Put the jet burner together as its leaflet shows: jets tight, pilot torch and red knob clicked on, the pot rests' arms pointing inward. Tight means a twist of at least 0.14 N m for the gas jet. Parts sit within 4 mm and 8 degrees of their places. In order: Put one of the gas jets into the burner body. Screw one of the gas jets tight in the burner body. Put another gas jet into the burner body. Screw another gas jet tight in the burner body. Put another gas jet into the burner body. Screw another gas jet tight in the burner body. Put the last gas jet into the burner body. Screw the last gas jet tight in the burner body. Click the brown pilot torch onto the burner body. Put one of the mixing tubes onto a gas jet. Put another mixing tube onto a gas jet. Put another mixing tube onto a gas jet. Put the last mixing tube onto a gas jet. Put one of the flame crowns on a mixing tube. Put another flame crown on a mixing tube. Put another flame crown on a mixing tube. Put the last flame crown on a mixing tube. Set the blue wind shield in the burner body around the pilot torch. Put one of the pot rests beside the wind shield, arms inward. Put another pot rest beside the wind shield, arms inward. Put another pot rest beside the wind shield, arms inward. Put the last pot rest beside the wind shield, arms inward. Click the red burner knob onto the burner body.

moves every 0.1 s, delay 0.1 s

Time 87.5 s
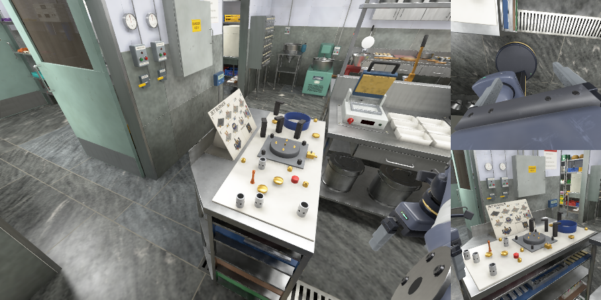C536 R600606301500600499600500492110e535530251 E504536

hold
E490509
E467529
E442550
E431560
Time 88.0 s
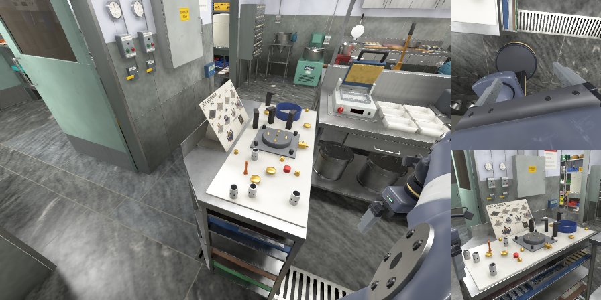C540 R594605309500600499600500499110e533528254 E500540

E442551
hold
hold
hold
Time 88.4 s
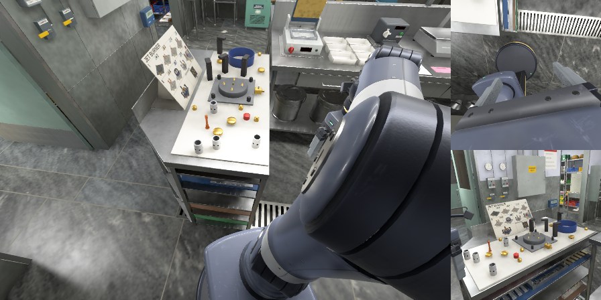C551 R574601330500600499598500522110e527524263 E487552

hold
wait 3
B500498502
B499494507
B499487515
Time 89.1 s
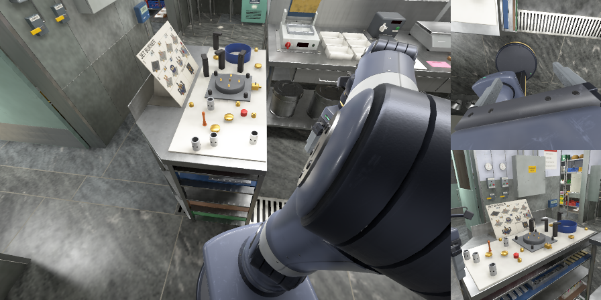C552 R573600331500600499597500523110e527524263 E486552

B498479524
B498471532
B498464540
B498459546
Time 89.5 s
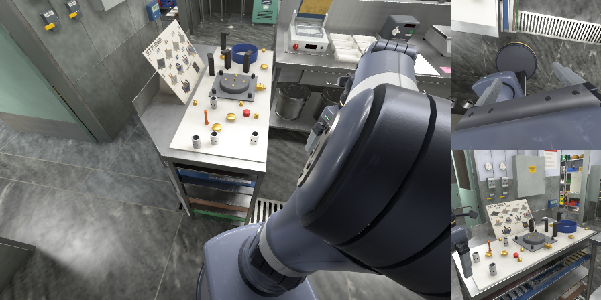C552 R573600331501600499597500523110e527524263 E486552

B497454553
B497448560
B498443565
B498439569
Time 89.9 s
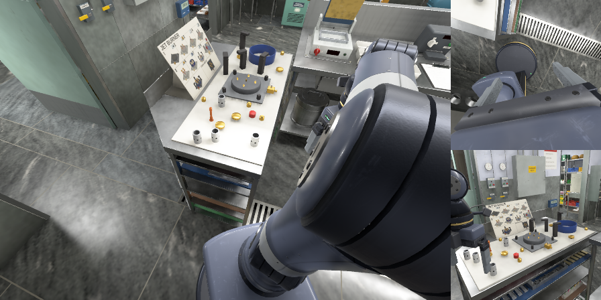C552 R573600331501600499597500523110e527524264 E486552

B498435573
B498433575
B498430580
B498430580
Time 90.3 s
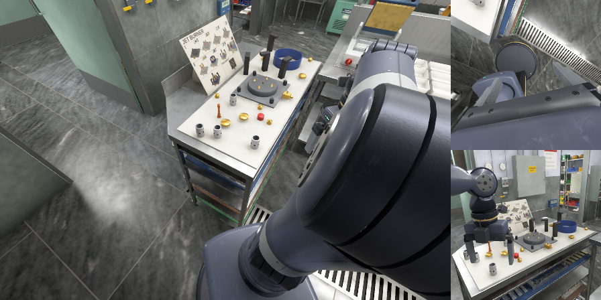C552 R573600331501600499597500523110e527524264 E486552

B498430580
B498430580
B498429581
B498431578
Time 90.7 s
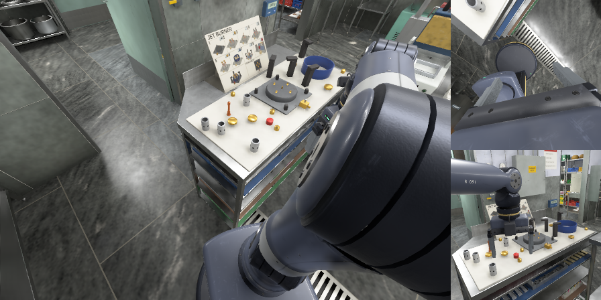C552 R573600331500600499597500523110e527524264 E486552

B498434575
B498438571
B498440568
B498446561
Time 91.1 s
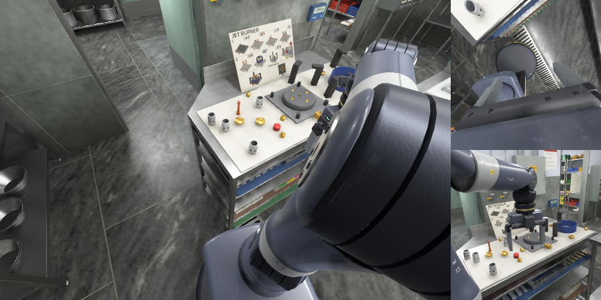C552 R573600331500600499597500523110e526524263 E486552

B497450557
B497456550
B498462544
B498469536
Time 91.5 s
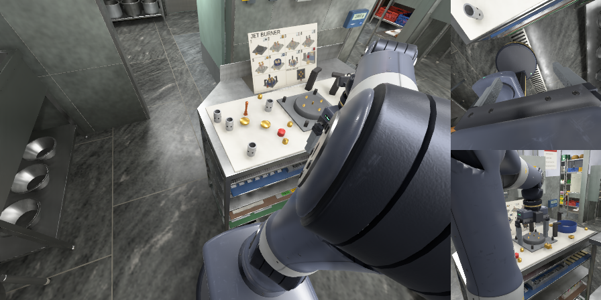C552 R573600331500600499597500523110e526524263 E486552

B498475528
B499482520
B499490512
B500495505
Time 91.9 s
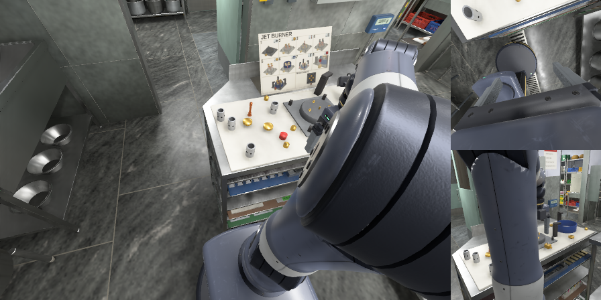C552 R573601331500600499597500523110e526524263 E486552

B500494500
B501487499
B502477499
B503468500
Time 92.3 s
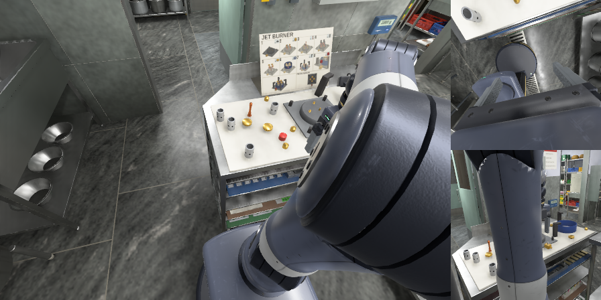C552 R573600331501600499597500523110e527524263 E486552

B503460500
B503454500
B504447499
B505441499
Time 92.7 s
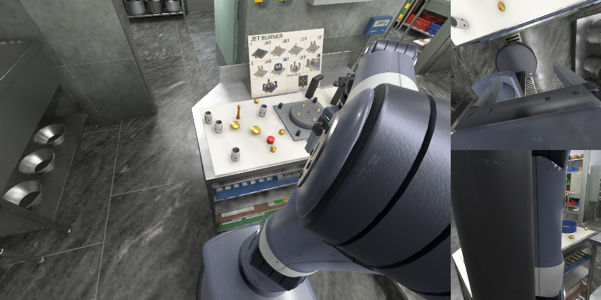C552 R573600331501600499597500523110e527524263 E486552

B505437500
B506433500
B506432499
B506430499
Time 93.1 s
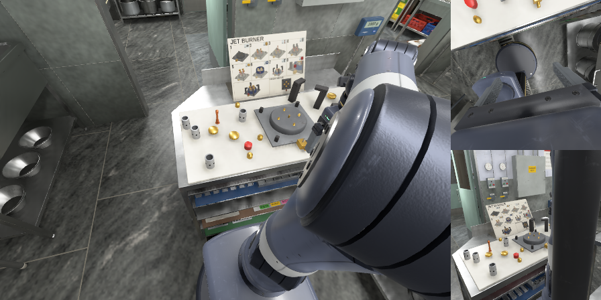C552 R573600331500600499597500523110e526524263 E486552

B505431500
B505433500
B505435500
B505439499
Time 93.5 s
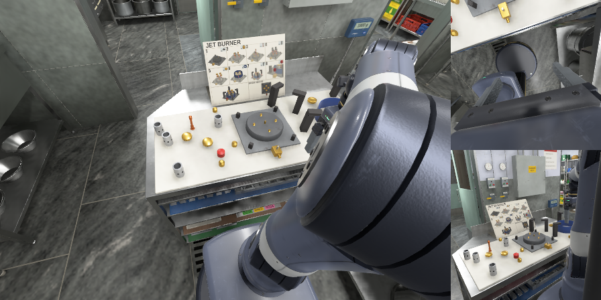C552 R573600331500600499597500523110e526524263 E486552

B505443499
B504450500
B503457500
B503464500
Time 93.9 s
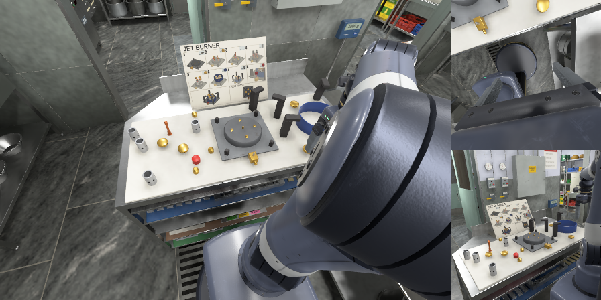C552 R573601331500600499597500523110e526524263 E486552

B502471500
B502479500
B501489500
hold
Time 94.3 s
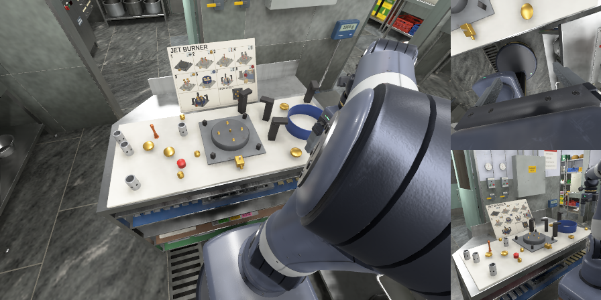C552 R573601331500600499597500523110e526524263 E486552

hold
hold
hold
R494498503
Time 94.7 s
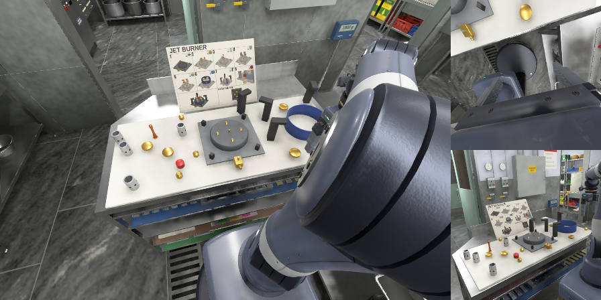C552 R573600331500600499597500523110e526524263 E486552

R486497507
R473497513500498500500
R461497519500495500460
R454498521500490501460
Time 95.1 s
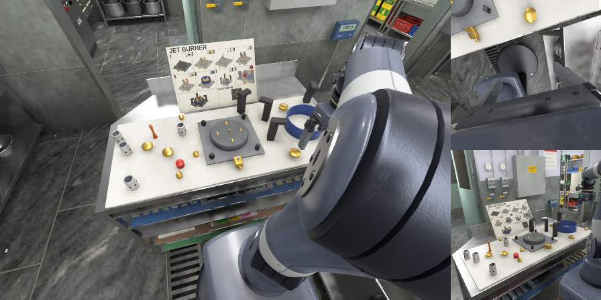C552 R566599334501600499597500524110e526524262 E486552

R452499521500485501460
R452500520500482501460
R454500519500482501460
R456500517500482501460
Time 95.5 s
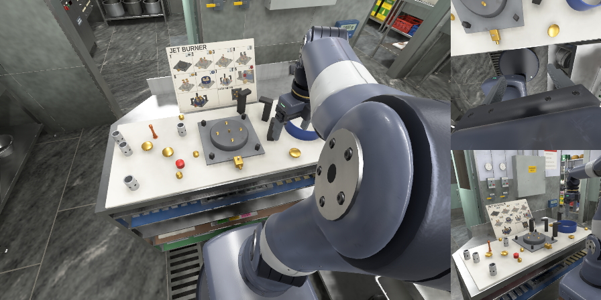C552 R546599344501600499590499543083e529524263 E486552

R458500516500482501468
R459500515501481501500
R459500514501481501500
R460501512500482501500
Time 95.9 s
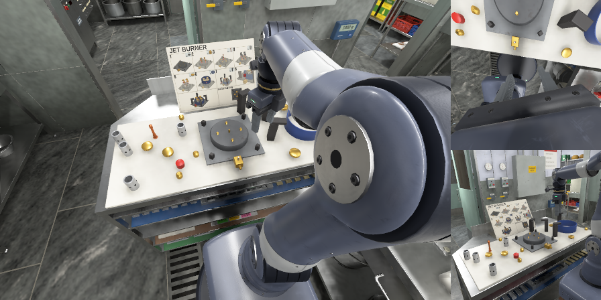C552 R528599351501600500576500566047e531524269 E486552

R461503512500482501500
R461505512500481501500
R462507511500482501500
R462510511500482501500
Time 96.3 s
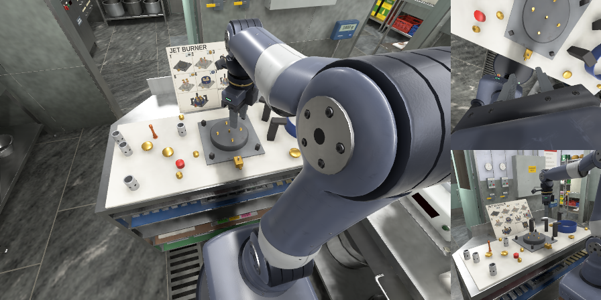C552 R510600357501600500554500584042e529524277 E486552

R462513510501482501500
R464516509501482500500
R464520508500482500500
R466525508500483501500
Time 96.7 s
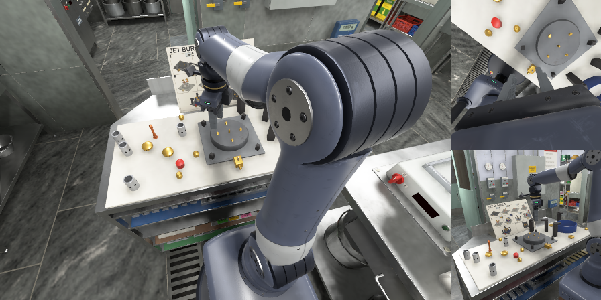C552 R494606362501600500529500596042e524526286 E486552

R467531507500482501500
R471538506500482501500
R475543505501483501500
R481547503501487501500
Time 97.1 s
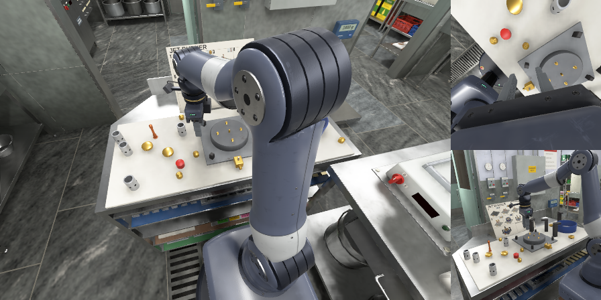C552 R479620365501600499503501600042e516529296 E486552

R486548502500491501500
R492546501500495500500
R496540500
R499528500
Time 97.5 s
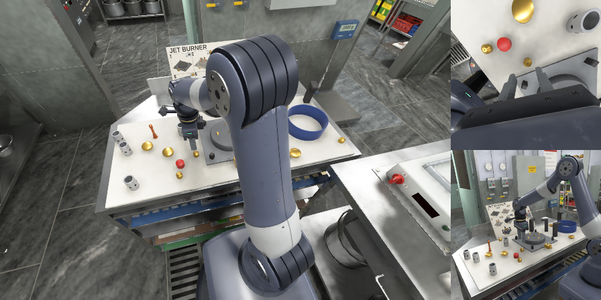C552 R472640366500600499487501599042e509535306 E486552

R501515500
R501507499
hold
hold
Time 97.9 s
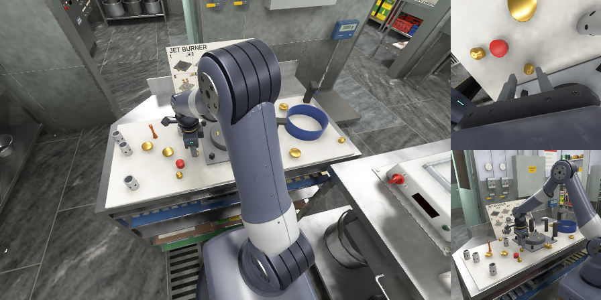C552 R472649366500600500487500599042e506537310 E486552

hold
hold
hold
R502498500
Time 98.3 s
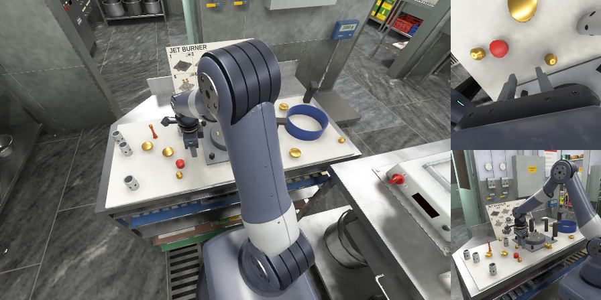C552 R472649366500600500487500599042e506537310 E486552

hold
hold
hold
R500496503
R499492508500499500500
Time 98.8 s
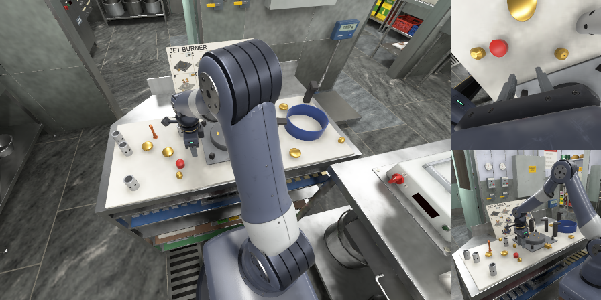C552 R472649366500600500487500599042e506537310 E486552

R497493514500494500500
R495495518500489500500
R495497519500486500500
R496499519500486501500
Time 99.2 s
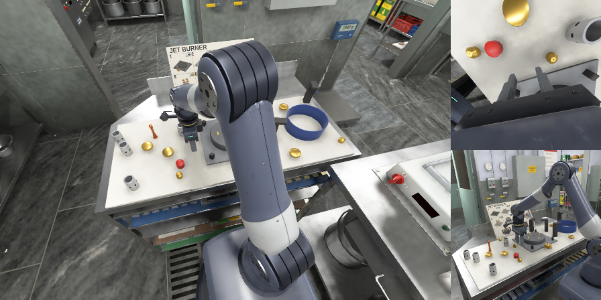C552 R471646372500600500479500598042e506539313 E486552

R496500518500485501500
R496500518501485500500
R496501517501487500500
R496502516500489500500
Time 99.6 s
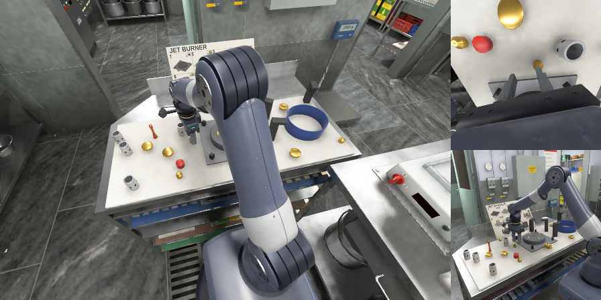C552 R468646380500600500457500590042e504543318 E486552

R497504512
R499506507500498500500
R500503503
hold
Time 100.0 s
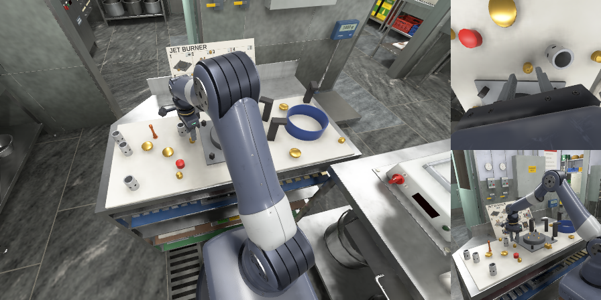C552 R467648386500600499448501586042e502547322 E486552

hold
hold
hold
R501505500
R500512501
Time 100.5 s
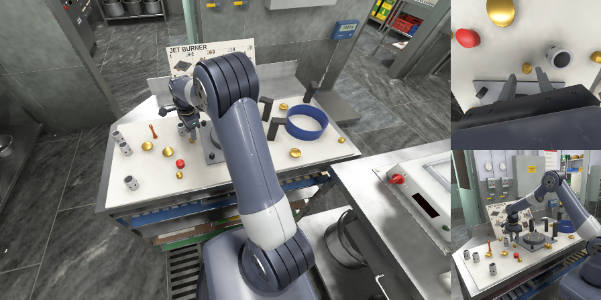C552 R467649386500600500448500586042e502547323 E486552

R500516500
R501516500
R501513499
R501508500
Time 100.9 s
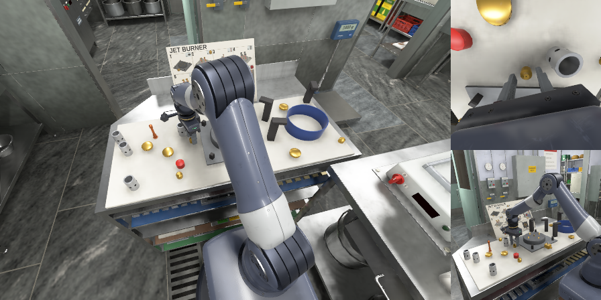C552 R467656387500600499448501586042e501549325 E486552

R501503499
hold
hold
R501499500501500500460
R501499500501500500460
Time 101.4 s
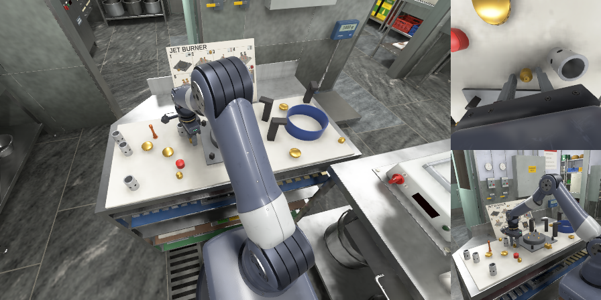C552 R467657387500600499448501586042e500550326 E486552

R501499499500500500460
R501499499500500500467
hold
hold
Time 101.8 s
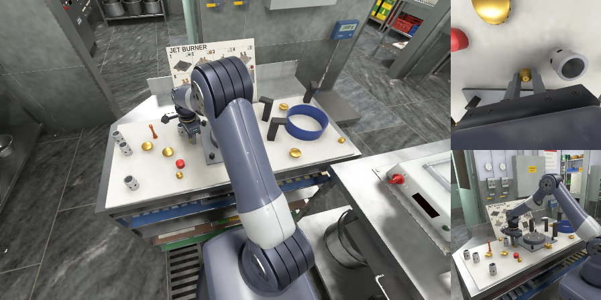C552 R467657387500600500448500586024e500550326 E486552

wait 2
R501492499
R502482499500499501500
R507472500500495501500
R513467501500490500500
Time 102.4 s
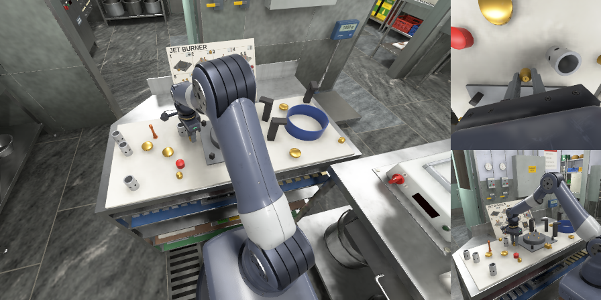C552 R467652387500600500447500585024e501549324 E486552

R518472501500486500500
R522479501500482500500
R525487501500481500500
R526493501500482499500
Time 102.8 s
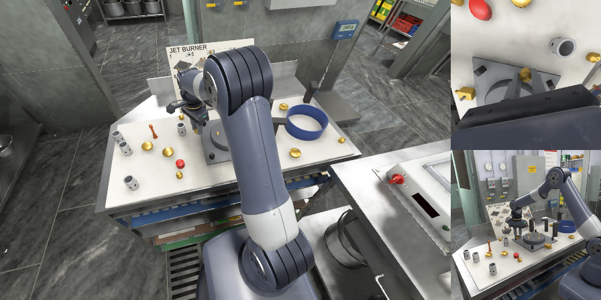C552 R475642387499600500429500570024e507543320 E486552

R528497502500482499500
R528499502500482500500
R529501501500483500500
R527502501501486500500
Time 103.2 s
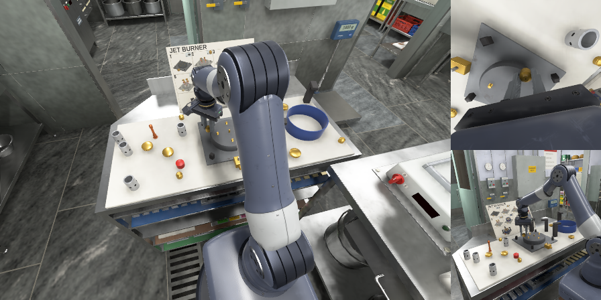C552 R487641388500600499412500548024e512541319 E486552

R520504501501492500500
R513505501
R507504500
hold
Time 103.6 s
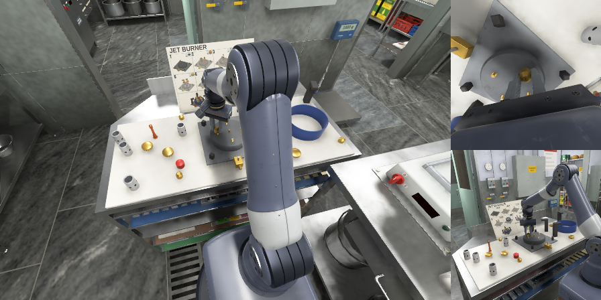C552 R495643388500600500408500539024e516540319 E486552

hold
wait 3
R500500499
R501501499
R501503499
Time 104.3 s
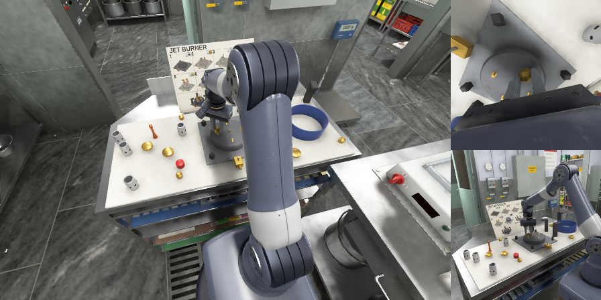C552 R495643388500600500408500539024e516540319 E486552

R501505499
R501505499
R501505499
R501505499
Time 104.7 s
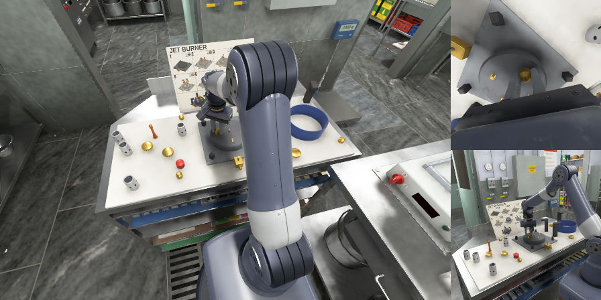C552 R495645388500600500408500539024e516541320 E486552

hold
hold
R501502499500523500500
R501502499499545500500
R501502499499554500500
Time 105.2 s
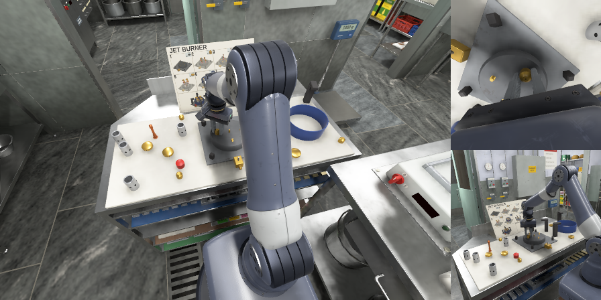C552 R495646389500600500414500550024e515541321 E486552

R501502499500555500500
R500502499500555500500
R500502499499555501500
R500502499499556501500
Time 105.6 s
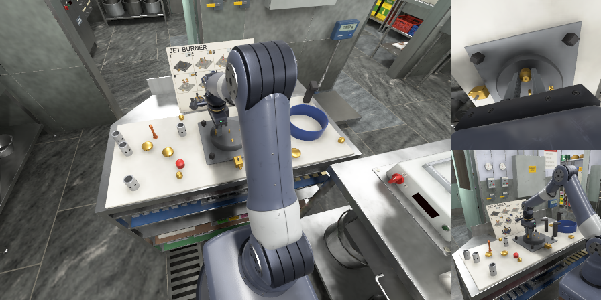C552 R495646388500600500477500597024e515541321 E486552

R500502500499555500500
R500502500499554500500
R500501500499555501500
R500501500500556501500
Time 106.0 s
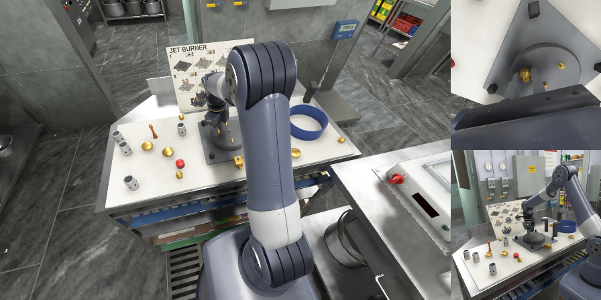C552 R495646388500600500556500583024e515541321 E486552

R500501501500555501500
R501501501499554501500
R501501501500554501500
R501501501500555501500
